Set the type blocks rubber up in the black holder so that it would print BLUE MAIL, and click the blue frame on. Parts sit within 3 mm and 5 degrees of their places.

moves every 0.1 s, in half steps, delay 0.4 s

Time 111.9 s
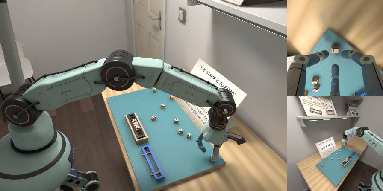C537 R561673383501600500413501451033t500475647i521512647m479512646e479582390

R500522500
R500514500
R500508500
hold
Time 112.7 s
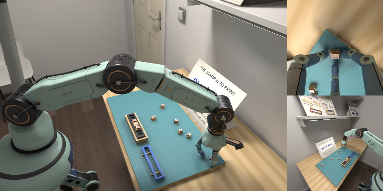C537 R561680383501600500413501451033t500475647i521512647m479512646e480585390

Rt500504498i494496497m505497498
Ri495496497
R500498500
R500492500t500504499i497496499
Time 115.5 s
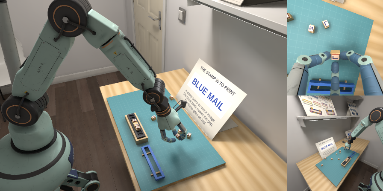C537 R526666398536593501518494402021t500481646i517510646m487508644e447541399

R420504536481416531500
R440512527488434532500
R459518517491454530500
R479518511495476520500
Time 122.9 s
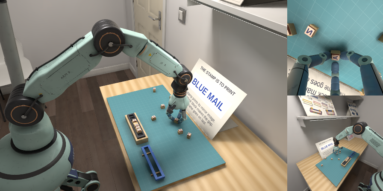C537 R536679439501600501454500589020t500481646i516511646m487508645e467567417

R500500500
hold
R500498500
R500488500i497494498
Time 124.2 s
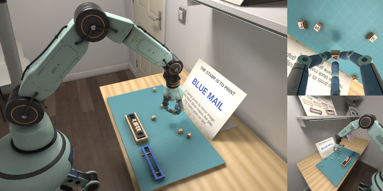C537 R530664439516599506445504583020t500481646i517511646m487508644e456552415

R379504495479438515500
R391508495476442528500
R418520497480456533500
R445530498483470532500
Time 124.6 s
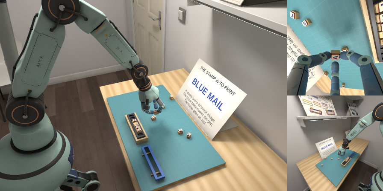C537 R505663438530595512417520553020t500481646i517510646m487508644e438537411

R472532500488484523500
R490526501495494513500
R498514499
R500504500499500502500
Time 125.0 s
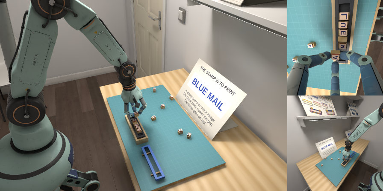C537 R484666437509599505402508515020t500481646i517510646m487508644e431533411

R500500500
hold
hold
hold
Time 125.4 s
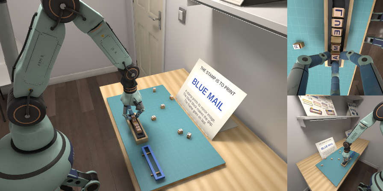C537 R481671437501600501401501510020t500481646i517510646m487508644e436536414

R501502498500502500500
R503504499500506500500
R503504499
R501504498
R500506500
R500508500
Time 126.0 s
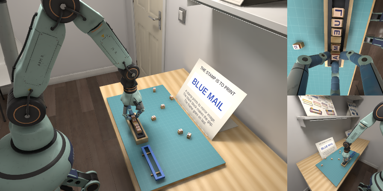C537 R481671437501600501401500511020t500481646i517510646m487508644e437537414

R500506500
R500502500
hold
hold
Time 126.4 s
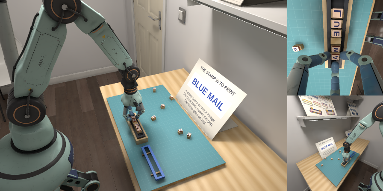C537 R481672437500600501401500513020t500481646i517510646m487508644e437537414

Rt500502499i499497499
Rt500501500i499500500
Rt500498500i502501500m498501500
Rt500496500i503502500m496502500
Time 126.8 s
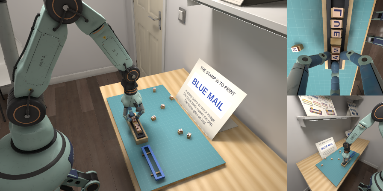C537 R481673437501600501401500513020t500481646i517511646m487508644e438538414

hold
Rm497502500
Rt500499500i501500500m496502501
Rt500499500
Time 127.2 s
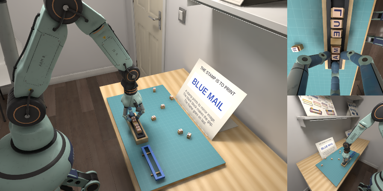C537 R481673437501600501401500513023t500480646i518512646m487508644e438538414

R500494500m496502502
R500484500i501500500
R502474501501502498500
R504468505504504493500
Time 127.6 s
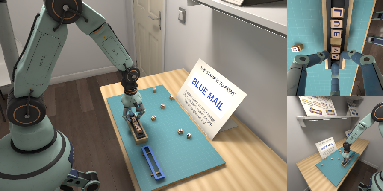C537 R481673437501600501401500513029t500477646i520513646m482510645e438538414

R517472517509514485500
R537484536516530477500
R558496556522546476500
R577500574528560477500
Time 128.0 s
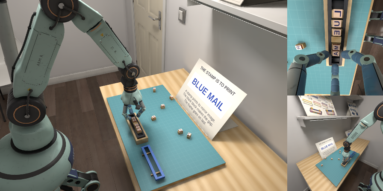C537 R482668437502600502401502514032t500476646i521513646m479512646e436536413

R590500587530568485500
R596502593531572495500
R596502593529572501500
R596500593526570507500
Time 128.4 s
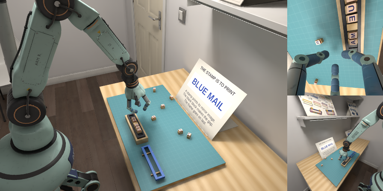C537 R492665446520597511409514540033t500476646i521513646m479512646e433534413

R594502589524568510500
R590506587524566510500
R577514574524556507500
R558526556520542502500
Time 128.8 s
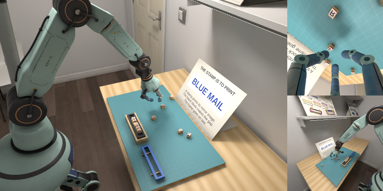C537 R513665466530594518444502583033t500476646i521513646m479512646e442542421

R535530535513526498500
R516528516505512499500
R505518503
R501508498
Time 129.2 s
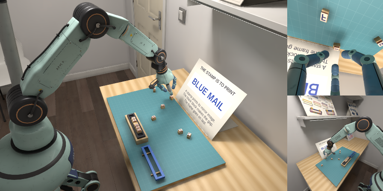C537 R531667484532592520486483598033t500476646i521513646m479512646e453556430

hold
hold
hold
R500510500501502498500
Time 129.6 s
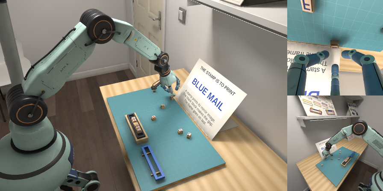C537 R535672487534592521494480598033t500476646i521513646m479512646e456562434

R499520497501504498500
R499526497501504498500
R501526498
R500520500
R500514500
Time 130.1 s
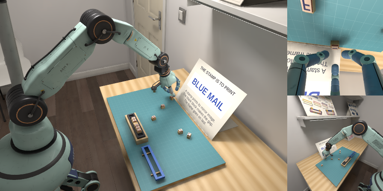C537 R535673487535591521494480598033t500476646i521513646m479512646e456562434

hold
hold
Rt500504500i496497500m504498500
hold
